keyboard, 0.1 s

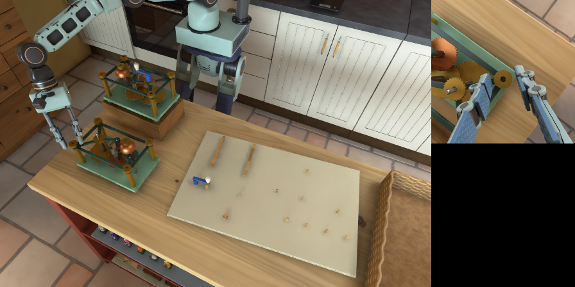R -460 741 618, 14 94 -31, -91 0 -41, 38. Base. Camera 1703, 1 77 63, 100 -1 0

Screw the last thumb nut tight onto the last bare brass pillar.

> x23
